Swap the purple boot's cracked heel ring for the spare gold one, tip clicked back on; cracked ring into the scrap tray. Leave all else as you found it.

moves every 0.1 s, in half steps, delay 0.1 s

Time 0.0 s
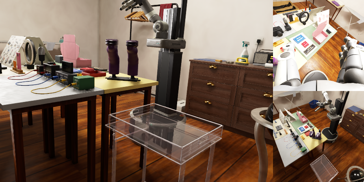C513 R470433728418553521510476597152t500408676i530590678m500590678r470590678e500395808

hold
Ri500503499r500503499
Ri500513494r500513494
Ri500521490r500521490
Ri500528482r500528482
Ri500521485r500521485
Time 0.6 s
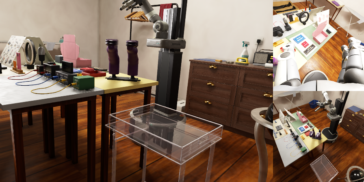C513 R470433728418553521510476597152t500408676i530611668m500590678r470611668e500395808

Ri500512490r500512490
hold
Ri500508494r500508494
Ri500507494r500507494
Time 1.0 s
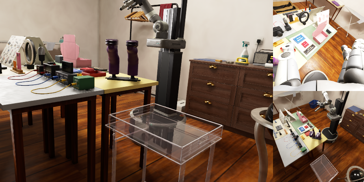C513 R470433728418553521510476597152t500407676i530618663m500590678r470618663e500395808

R500504500i500505496r500505496
R500516500i500503497r500503497e500516500
R500532500e500534500
R500544500e500544500
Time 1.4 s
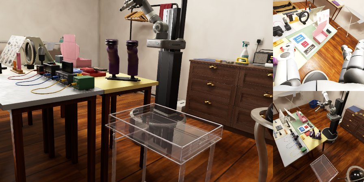C513 R470436728418553521510476597152t500407676i530623659m500590678r470623659e500396808

R500552500i500504496r500504496e497546498
R500552500e497544498
R500542500e500540500
R500538500e500540500
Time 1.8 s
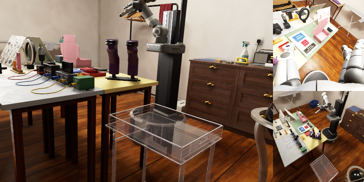C513 R470448728418553521510476597152t500407676i530622660m500590678r470622660e499408808

R500538500e500540500
R500538500e500540500
R500536500e502540501
R500528500e505538503
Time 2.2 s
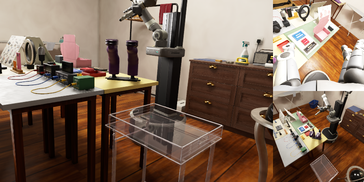C513 R470456728418553521510476597152t500407676i530622660m500590678r470622660e499417808

R500514500e505522503
hold
hold
hold
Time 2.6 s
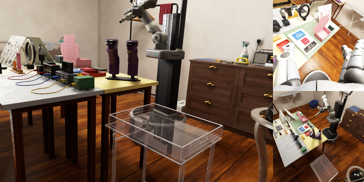C513 R470458728418553521509476597152t500407676i530622659m500590678r470622659e500420808

hold
R488500484501492498500t500502500i500503497m500498500r500503497e495504497
R475502466502484497500t500511500m500489500e489508496
R466504447502478497500t500512500m500488500e487508491
R461506430502470497500t500511499m500489499e483508489
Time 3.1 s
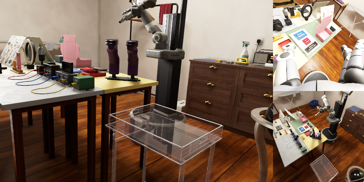C513 R466458723417554516502475597147t500413677i530621660m500583679r470621660e498420807

R460510419503466495500t500508499m500490499e468520484
R464516412501464494500t500507500m500489500
R472520407501462494500t500507500m500488500
R482522405500462496500t500507500m500488500
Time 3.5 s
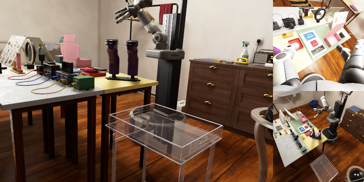C513 R458461704418557497477473594123t500424676i530621660m500570678r470621660e489426801

R495526406498462495500t500507500m500488500
R507528405496462491500t500507500m500488500
R524530408496464491500t500508499m500488500
R540532415496466491500t500509499m500488500e452554455
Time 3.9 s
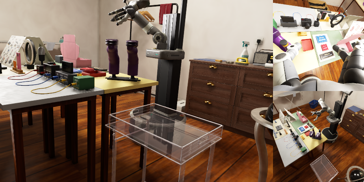C513 R458466685424561477454475585104t500430676i530621660m500558678r470621660e481433795

R557532422495468488500t500509500m500488500
R566532431494470485500t500509500m500488500
R577528440495470484500t500510500m500495500
R583526445494470483500t500510500m500495500
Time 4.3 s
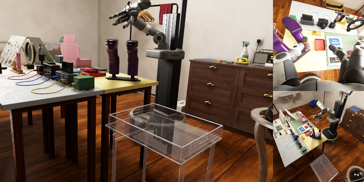C513 R471474666439567458432483571078t500441676i530621660m500542678r470621660e471445782

R584526448493474484500t500510500m500496500e472550455
R583528450493478484500t500512500e477546446
R576532449494484490500t500512500e487530440
R565532453497492494500t500503500i500503497m500494499r500503497e497516439
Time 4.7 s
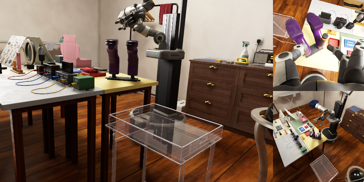C513 R490480655456571445419494558063t500452676i530621660m500538678r470621660e467453771

R548528463497496496500t500513498i500501499m500477494r500501499
R528522474t500501500i500504497m500498500r500504497
R511512488498498499500t500515497i500502498m500486496r500502498
R504504497t500500501i500505496m500513503r500505496
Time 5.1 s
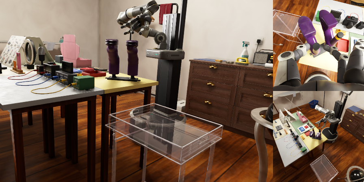C513 R499486647458571443417497556043t500460675i530621660m500526676r470621660e468454763

hold
R500500500
hold
R497508496t500501500m500499500
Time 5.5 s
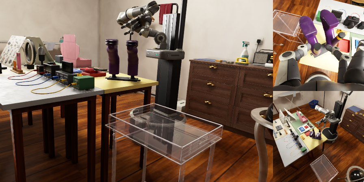C513 R499486647459571442417497556051t500462676i530624657m500536678r470624657e467455763

R492526489t500502500
R489542483
R490548485
R495546493498500499500
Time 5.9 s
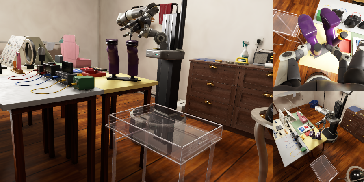C513 R498493644459571443417497556049t500463676i530624657m500535678r470624657e466459761

R497534496
R499520497
R500508500
hold
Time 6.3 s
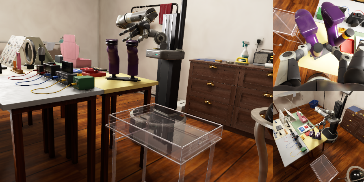C513 R497499643459571442417498556049t500463676i530624657m500535678r470624657e465461761

hold
hold
Rt500507500m500493500
R502498501502500501500t500513500m500488500
Rm500488500
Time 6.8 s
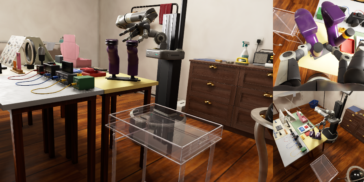C513 R497499643459571442417498556047t500464676i530624657m500534678r470624657e465461761

Rt500505499i500499500m500494499r500499500
Rt500515495i500496504m500477492r500496504
Rt500527488i500493506m500460480r500493506
Rt500534483i500492506m500451471r500492506
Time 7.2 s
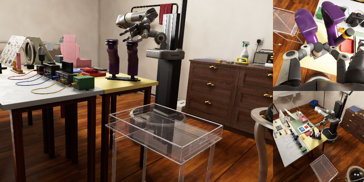C513 R497499644459571443417497556028t500473676i530623658m500524678r470623658e465461761

Ri500491507m500452472r500491507
R500498496t500534483i500493505m500451471r500493505
R500496491t500534484i500497502r500497502
R499490493i500499501r500499501
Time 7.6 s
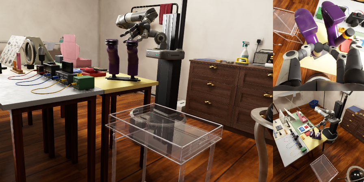C513 R497499643459571443417497556026t500475675i530610669m500524677r470610669e466461760

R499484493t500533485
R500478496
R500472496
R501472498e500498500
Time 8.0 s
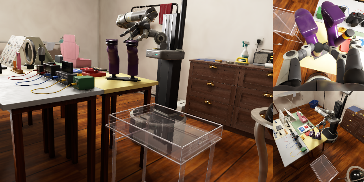C513 R497497643459571443417497556025t500475675i530608670m500524677r470608670e466459760

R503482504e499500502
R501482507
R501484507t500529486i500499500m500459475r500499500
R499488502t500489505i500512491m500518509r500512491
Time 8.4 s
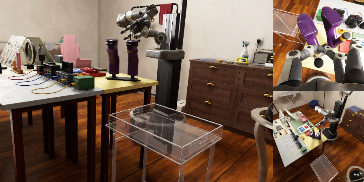C513 R497492643459571443417497556000t500487671i530609670m500504669r470609670e466458760

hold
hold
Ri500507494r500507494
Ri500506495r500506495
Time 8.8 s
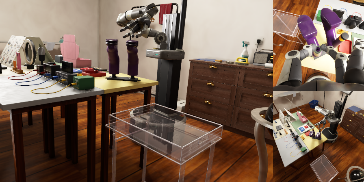C513 R497491643459571443417497556016t500479675i530619662m500518678r470619662e467458761

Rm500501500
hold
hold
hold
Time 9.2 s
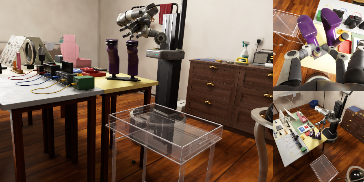C513 R497491643459571443417497556021t500477676i530624657m500521678r470624657e467458761

hold
R500504500t500496500m500503500
R500510500501500498500t500488500m500512500
R500514500504500497500t500484500m500516500
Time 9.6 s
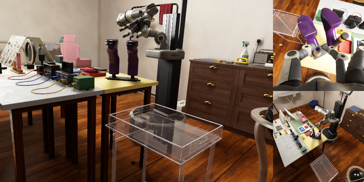C513 R497491643459571443417497556022t500476676i530625657m500522678r470625657e467458761

R500518500504500497500
R500522500504500497500
R500524500505500496500
R500522500505500496500
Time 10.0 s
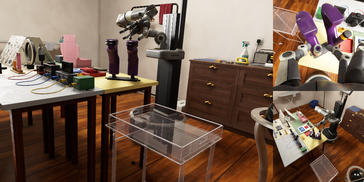C513 R497495643460573444417497556052t500462676i530625657m500537678r470625657e466459760

R500522500504500497500
R500518500504500497500
R500514500504500497500
R500508500
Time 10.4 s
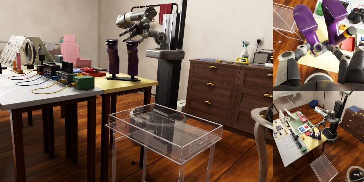C513 R497501643462576447417498556054t500460676i530625657m500538678r470625657e466461759

hold
R500500500
hold
Rt500504500m500496500
Rt500512500m500488500
R499498497m500488500
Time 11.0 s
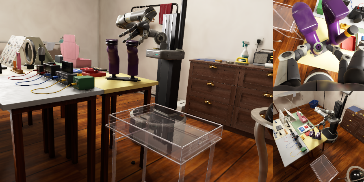C513 R497501643462576448417497556048t500463676i530625657m500534678r470625657e466461759

Rt500512500m500488500
R500500500t500503499m500495498
Rt500510497i500497503m500484495r500497503
Rt500518493i500494506m500472488r500494506
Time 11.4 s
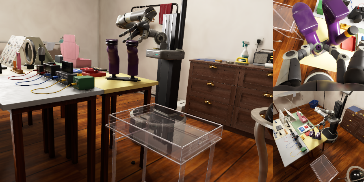C513 R497501643462576448417497556028t500472675i530624657m500524677r470624657e466461759

Rt500524491i500493506m500466485r500493506
R502498501i500491507r500491507
R502486501i500490507r500490507
R503474504i500493505r500493505
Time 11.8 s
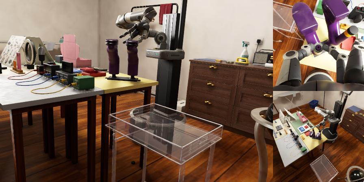C513 R497500643462576448417497556025t500474675i530611668m500522677r470611668e466461759

R508466518500496500500i500497502r500497502
R511470538499490502500e496498537
R507504561498482503500e480534565
R496542573500472504500
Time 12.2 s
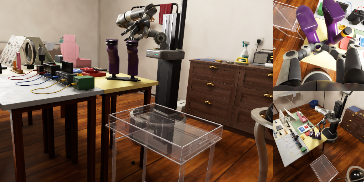C513 R499495649464576445414497551025t500474675i530605672m500522677r470605672e466459763

R466562566500466504500
R439562553498466503500
R421560539499468502500
R415556530500470500500e508602598
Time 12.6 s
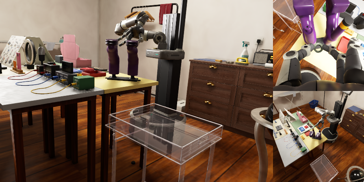C513 R490508662476574437404494529025t500474675i530605672m500522677r470605672e460477786

R411554524500468500500e515592579
R411554520501468503500e518572563
R409554516501468503500e517558544
R411554512501468503500e514548528
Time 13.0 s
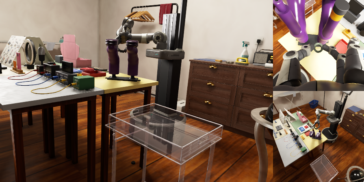C513 R469521667494574433400493501025t500474675i530605672m500522677r470605672e464500807

R407554510503466504500e508536511
R407554508503466504500
R407552503501468503500
R408550502501468503500
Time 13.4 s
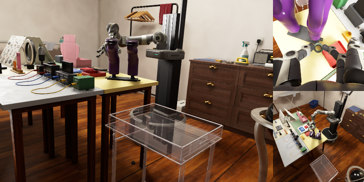C513 R451532668508575434403491479025t500474675i530605672m500522677r470605672e465506808

R407548499503470504500e487504454
R406548496503472504500e485502444
R410548494500472504500e485496437
R413550493500474504500e485492428
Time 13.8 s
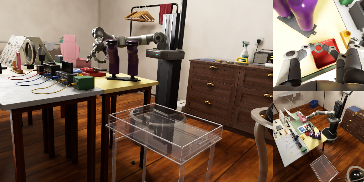C513 R428544667524575439412490454025t500474675i530605672m500522677r470605672e461506794

R425560495501480503500e488498427
R438568496501484503500e494508433
R458562497500490504500
R478552499501494503500
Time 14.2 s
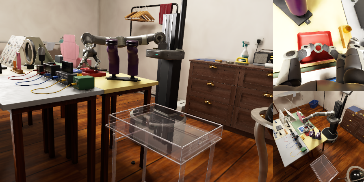C513 R416556666531575442418490443025t500474675i530605672m500522677r470605672e460507782

R490538501501498503500
R496526500
R497516501
R500510500
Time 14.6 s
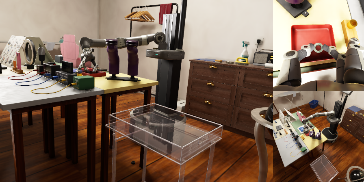C513 R414564666531576443420489442025t500474675i530605672m500522677r470605672e460509778

R500506500
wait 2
Rt500518493i500502499m500474489r500502499
Rt500507498i500501499m500489497r500501499
Rt500499500i500501500m500501500r500501500
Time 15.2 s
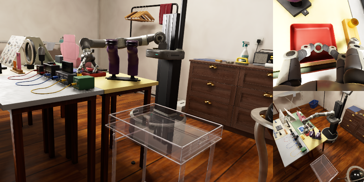C513 R414565666531576443420489442025t500474675i530605672m500523677r470605672e460510778

Rt500498500m500502500
Rt500496500i500499501m500502500r500499501
Rt500495500i500499501m500502499r500499501
Rt500490501i500508494m500508500r500508494
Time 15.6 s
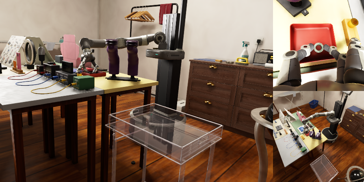C513 R414565666531576443419489442030t500473675i530606672m500526678r470606672e460510778

Rt500488501i500512491m500508500r500512491
Rt500488501i500511492m500507501r500511492
Rt500489501i500516487r500516487
Rt500491501i500514489r500514489
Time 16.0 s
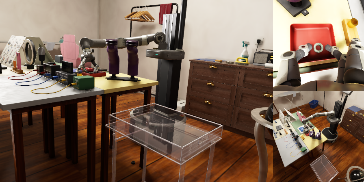C513 R414565666531576443419489442045t500465675i530610669m500533677r470610669e460510778

hold
Rt500494501
R500502500i500504496r500504496
R500500500t500496501
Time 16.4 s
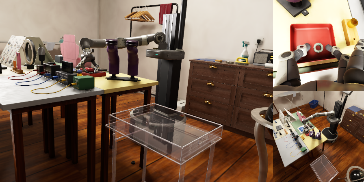C513 R414565666531576443419489442051t500460675i530622659m500534678r470622659e460509777

R501490498t500497501i500502498r500502498
R501476498t500499501i500504496r500504496
R498454495500504500500t500504500e498484503
R496438486500510500500t500506500e499480506
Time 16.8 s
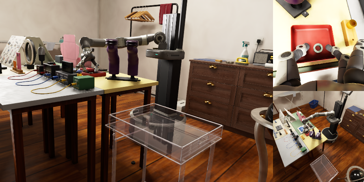C513 R414562666531576443420489442054t500457676i530621660m500534678r470621660e460508778

R492442473499520497500r500503497
R487452461499530497500
R487472454499536497500
R487484454499536497500r500503497
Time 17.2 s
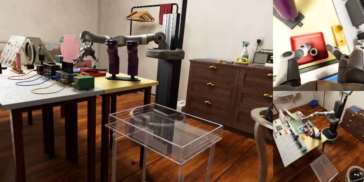C513 R411549659521576438410490457049t500462676i530622660m500534678r470621661e459504778

R487492457497536498500e501514498
R490492456497536498500e502516497
R492494457497538498500r500503497e499510493
R492496457498538499500e500506491
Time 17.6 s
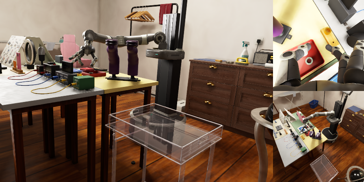C513 R408547649505575434402492484048t500463676i530622660m500534678r470620661e460506776

R493498459498536499500r500503497
R493498459497536498500r500503497
R494498462497536498500r500506494
R494498465497536498500
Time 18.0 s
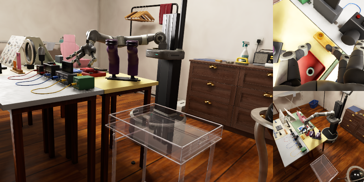C513 R406547641490574434401494508048t500463676i530622660m500534678r470618663e460506774

R496498466497536498500
R498502467497538501500e501496473
R500502468497538501500e502496471
R500502468496536500500e502494467
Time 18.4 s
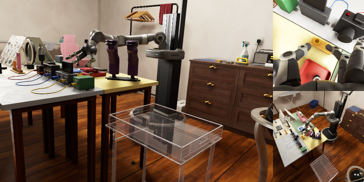C513 R405547634473573437407495535048t500463676i530622660m500534678r470619662e460504769

R498508471496534500500e504500463
R500516475496532500500
R501528482497522501500
R500534491499512502500
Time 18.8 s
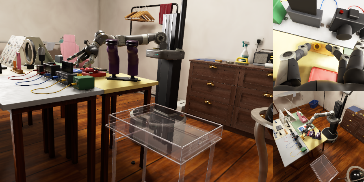C513 R405549627456571445420498560048t500463676i530622660m500534678r470619662e461504760

R499524497500506500500
R500508500
hold
hold
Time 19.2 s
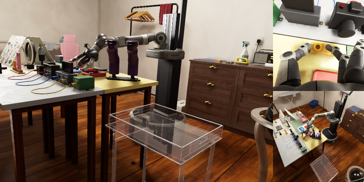C513 R405553626454571446422497563048t500463676i530622660m500534678r470619662e461506759

R496514495
R493528492
R496534491499500502500
R497528494
